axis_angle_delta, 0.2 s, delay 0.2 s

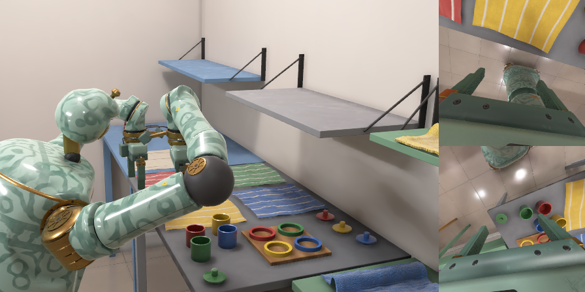R 431 -131 989, 2 0 -100, 21 98 1, 106. L 399 210 913, 0 0 -100, 0 -100 0, 110. Base. Camera 66 -1205 1408, 38 89 -26, 92 -39 1

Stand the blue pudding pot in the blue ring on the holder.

right position: 1.8 1.0 -1.5; rotation: 0.07 -0.18 -0.98 17.2; gripper: 10.0
left position: 0.0 0.0 0.0
